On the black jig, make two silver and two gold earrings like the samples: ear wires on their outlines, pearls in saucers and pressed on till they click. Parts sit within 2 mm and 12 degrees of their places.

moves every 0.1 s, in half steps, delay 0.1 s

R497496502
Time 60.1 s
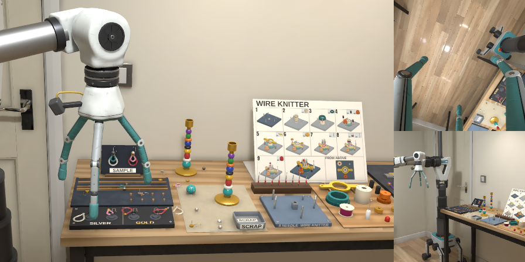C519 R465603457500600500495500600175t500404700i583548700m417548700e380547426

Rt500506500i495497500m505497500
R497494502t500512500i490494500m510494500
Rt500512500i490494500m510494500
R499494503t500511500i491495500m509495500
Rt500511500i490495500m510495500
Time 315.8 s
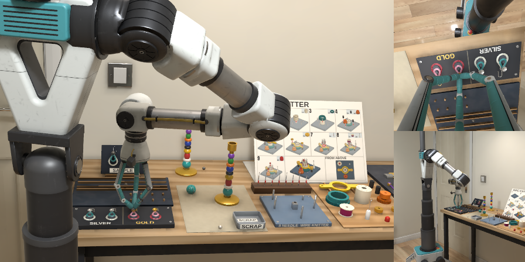C519 R468669562500600500414500550000t500496699i506504699m495504699e551584526

R505458497
R533458492t500503498i495496497m505496497
R569470487t500495499i502501499m497501499
R610486481t500489500i508504500m492504500
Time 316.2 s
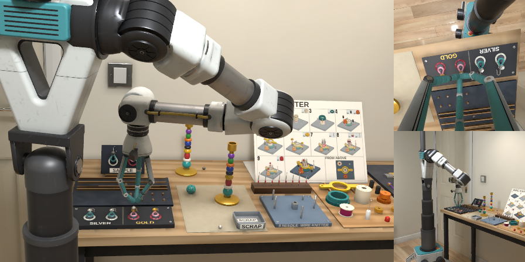C519 R471664562500600500414500551000t500495699i505503699m495504699e552582526

R641498474e588406398
R660504472e587392388
R666508470t500498500m498501500e577386384
R667508472
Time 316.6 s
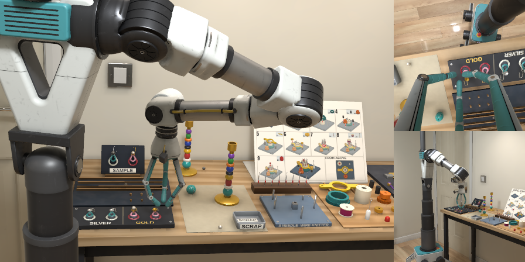C519 R493664559500600500414500551017t500485699i513508699m487508699e565570513

R667508472
R663508473
R648512475
R612524480
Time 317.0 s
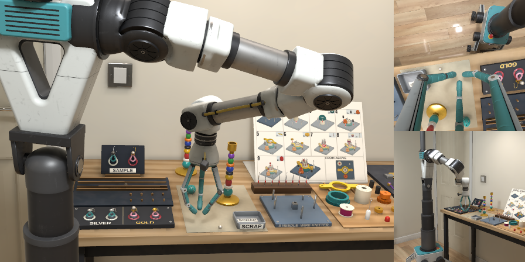C519 R519666555500600500414500551018t500484699i513508699m487508699e573554496

R572534487
R535530493
hold
hold
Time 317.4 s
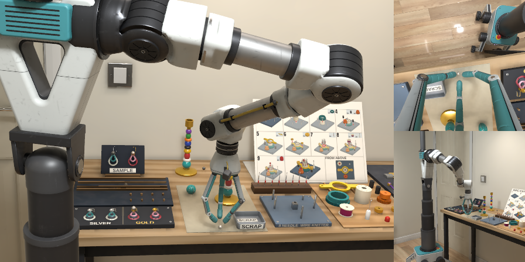C519 R531670553500600500414500551018t500484699i513508699m487508699e575548490

hold
hold
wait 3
R497508499
R497520499
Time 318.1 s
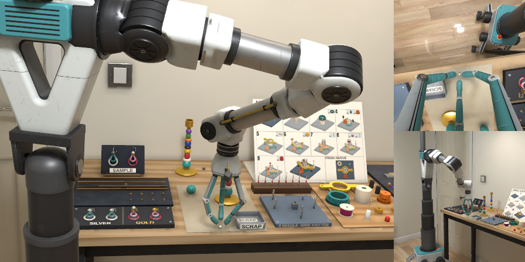C519 R531671553500600500414500551018t500484699i513508699m487508699e575548490

R497528499
R497528499
R497520499
hold
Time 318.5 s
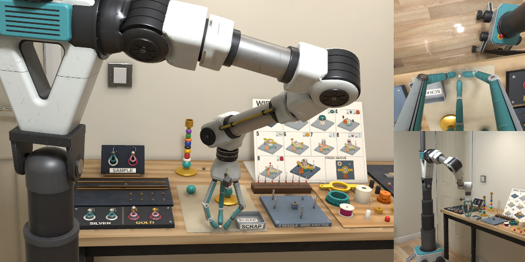C519 R531675553500600500414500551018t500484699i513508699m487508699e574550491

hold
Rt500502500i498499500m502499500
Rt500504500i496498500m504498500
Rt500504500
Rt500504500i496498500m503498500
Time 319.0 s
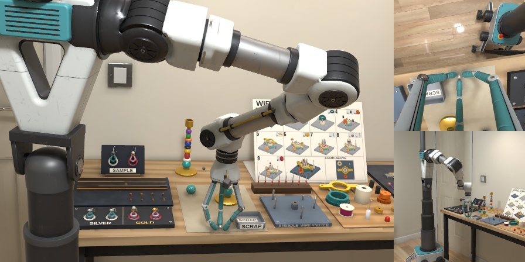C519 R531676553500600500414500551014t500486699i512507699m489507699e574551492

Rt500505500i496498500m503498500
Rt500499500i501500500m504498500
Rt500502499i498498499m502499499
Rt500503499i497498499m503498499
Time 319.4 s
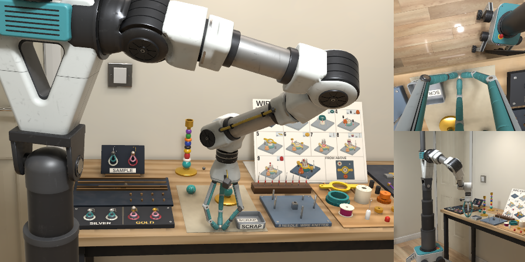C519 R531676553500600500414500551009t500489700i510506700m491505700e574551492

R498500497i496498499m501499499
Rm502499499
hold
Rt500502499m503498499
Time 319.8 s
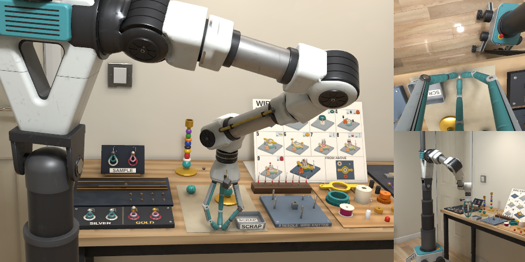C519 R531676553500600500414500551009t500489699i510506699m491505699e574551492

hold
hold
R499486498
R493472500
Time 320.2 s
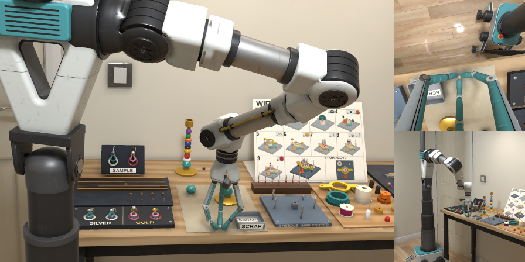C519 R531676553500600500414500551009t500489699i509506699m491505699e574551492

R467462508502502499500
R434460514500504500500
R393466524500504500500
R365472532500506500500e479560566
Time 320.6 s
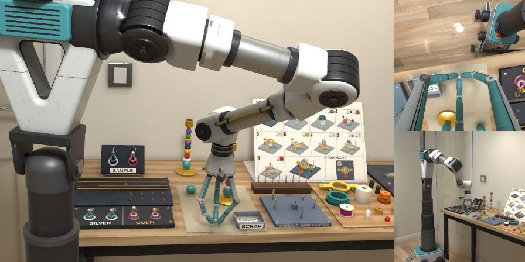C519 R526671554500600500414500552009t500489699i510506699m491505699e574551492

R346478538500506500500e469578584
R340480540500508500500e459584595
R343482538e451584597
R355484533500506500500e445578591
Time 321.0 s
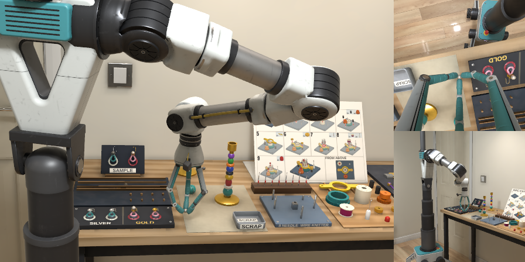C519 R503668560500600500416500555009t500489699i510506699m491505699e570562504

R384494525e451562574
R417502517500504500500
R452506510
hold
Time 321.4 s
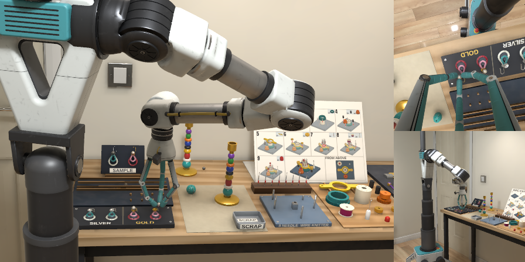C519 R485667564500600500418500557009t500489699i510506699m491505699e561574518

hold
hold
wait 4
R497500499t500504499i495496498m504497498
R496504498i494496498m505497498
